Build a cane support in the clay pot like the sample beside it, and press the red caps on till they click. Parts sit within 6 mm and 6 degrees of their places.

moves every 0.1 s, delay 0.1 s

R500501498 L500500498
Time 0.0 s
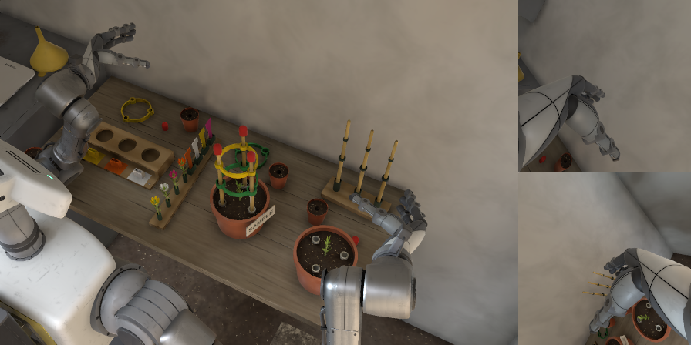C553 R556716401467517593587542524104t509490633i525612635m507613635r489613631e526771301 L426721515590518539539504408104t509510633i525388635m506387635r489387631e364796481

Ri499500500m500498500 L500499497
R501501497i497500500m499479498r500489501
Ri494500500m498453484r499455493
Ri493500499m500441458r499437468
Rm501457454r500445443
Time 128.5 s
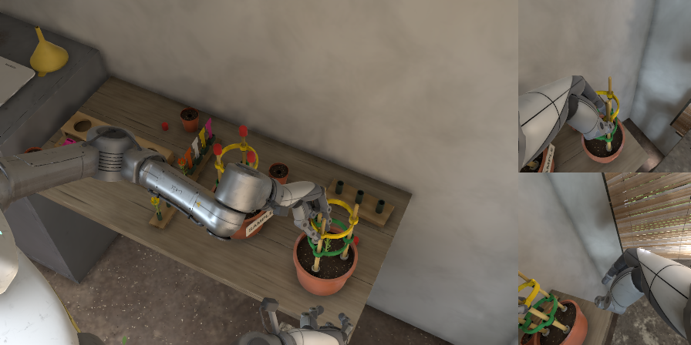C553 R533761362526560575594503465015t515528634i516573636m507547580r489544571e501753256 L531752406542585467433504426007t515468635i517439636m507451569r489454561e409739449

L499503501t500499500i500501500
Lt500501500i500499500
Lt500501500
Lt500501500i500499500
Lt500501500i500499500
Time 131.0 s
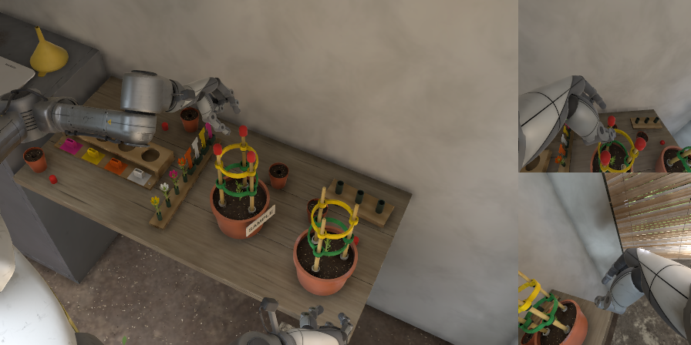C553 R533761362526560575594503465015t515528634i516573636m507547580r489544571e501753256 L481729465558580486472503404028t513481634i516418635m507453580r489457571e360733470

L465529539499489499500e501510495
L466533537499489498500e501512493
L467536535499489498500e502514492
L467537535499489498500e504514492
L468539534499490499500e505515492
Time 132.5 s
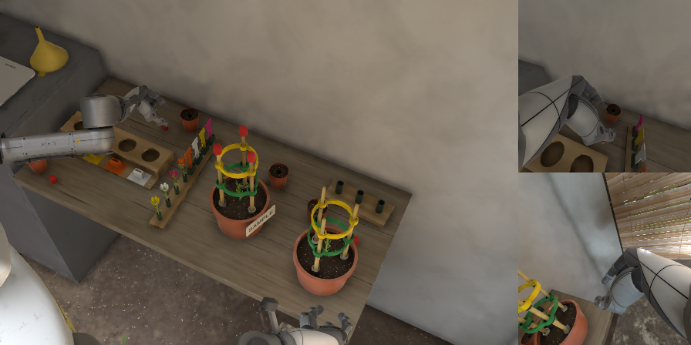C553 R533761362526561575594503465015t515528634i516573636m507547580r489544571e501752256 L433783517564577509514500401028t513480634i516418635m507453580r489457571e319747451

L471541530e509508498
L474538528e510508499
L477535526e511508500
L483528520
L488520514
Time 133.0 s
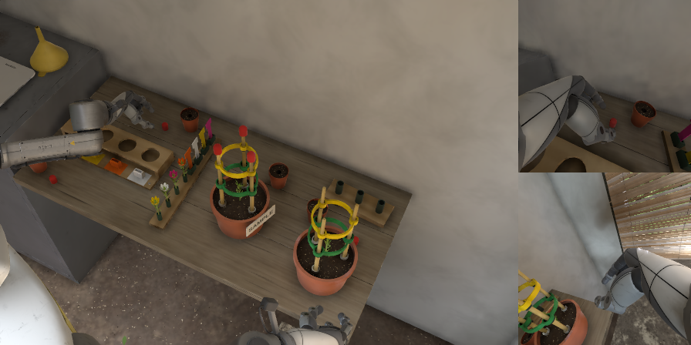C553 R533761362526561575594503465015t515528634i516573636m507547580r489544571e501753256 L419802531564576509514500401028t513480634i516418635m507453580r489457571e319750449

L494512508
L497506504
hold
hold
hold
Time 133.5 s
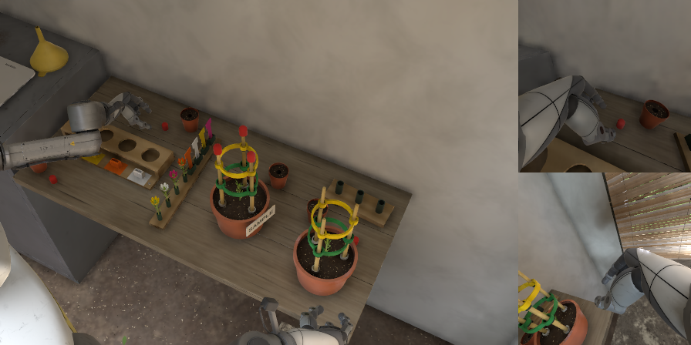C553 R533761362526561575594503465015t515528634i516573636m507547580r489544571e501753256 L417805534564576509514500401028t513480634i516418635m507453580r489457571e320752449

L508510502t500498500i500502500
L515518503t501495500i500505500
L518521503i500505500
L517520503t501496500i500505500
L515518503t501496500i500505500
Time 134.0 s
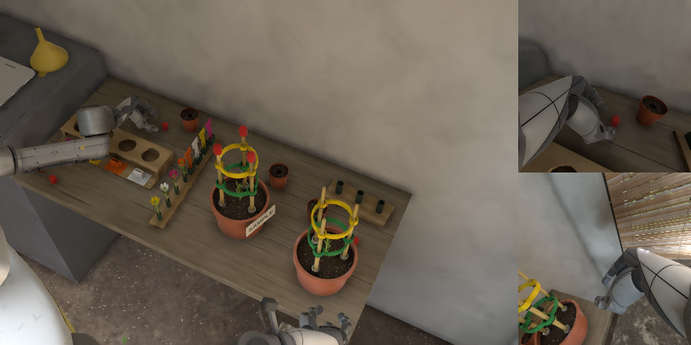C553 R533761362526561575594503465015t515528634i516573636m507547580r489544571e501753256 L422811535564576509514500401022t514476634i516423635m507453580r489457571e327755448

L513516503t501496500i500505500
L507510502t501496500i500505500
L502506501t501496500i500505500
Lt501496500i500505500
Lt500496500i500506500
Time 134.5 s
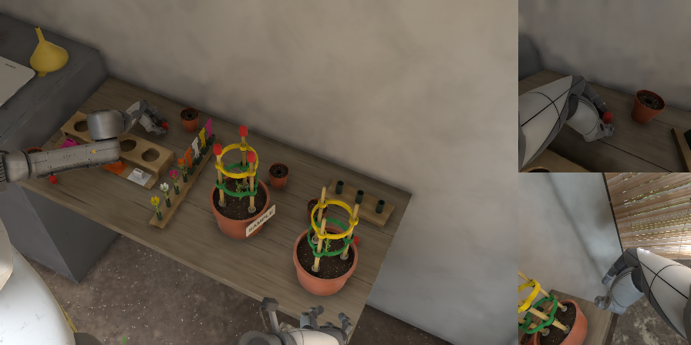C553 R533761362526561575594503465015t515528634i516573636m507547580r489544571e501753256 L427815535564577509514500401014t515472634i516429636m507453580r489457571e334759448

Lt501496500i501506500
Lt501496500i501506500
Lt501496500i501506500
Lt500497499i500504498
L500502501499500500500t501489497i502512496m500500498r500500498
